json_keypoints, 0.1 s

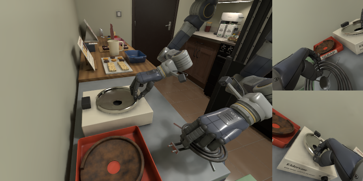R 523 18 94, 35 -8 -93, 92 -15 36, 3, tips 17 37 125, 25 56 126, 7 56 126, -10 43 56, -22 42 51. L 447 285 97, 33 -14 -93, -94 -8 -32, 32, tips 15 -24 124, 23 -71 125, 6 -71 125, -10 -43 56, -22 -42 51. Base. Camera 684 459 417, -28 -80 -53, -95 32 2
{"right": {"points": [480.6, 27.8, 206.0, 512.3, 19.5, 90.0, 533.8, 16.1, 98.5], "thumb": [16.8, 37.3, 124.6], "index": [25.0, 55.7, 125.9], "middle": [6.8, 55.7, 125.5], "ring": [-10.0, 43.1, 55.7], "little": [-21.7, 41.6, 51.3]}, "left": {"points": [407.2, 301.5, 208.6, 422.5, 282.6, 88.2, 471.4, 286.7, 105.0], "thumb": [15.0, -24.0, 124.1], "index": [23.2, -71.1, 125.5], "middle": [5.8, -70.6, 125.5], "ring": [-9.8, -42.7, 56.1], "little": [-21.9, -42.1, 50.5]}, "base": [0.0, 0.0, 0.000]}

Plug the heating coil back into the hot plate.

{"right": {"points": [490.1, 26.4, 202.8, 514.3, 19.4, 85.1, 533.2, 16.4, 90.8], "thumb": [16.8, 54.3, 117.7], "index": [22.5, 46.4, 122.5], "middle": [5.7, 46.3, 120.8], "ring": [-10.4, 42.6, 55.9], "little": [-21.1, 41.1, 51.7]}, "left": {"points": [407.2, 301.4, 209.4, 429.2, 283.2, 91.4, 464.1, 286.2, 103.2], "thumb": [18.4, -55.3, 112.3], "index": [21.8, -54.8, 120.7], "middle": [5.7, -56.7, 120.7], "ring": [-10.0, -42.2, 56.0], "little": [-21.4, -41.7, 50.9]}, "base": [0.2, 0.0, 0.000]}
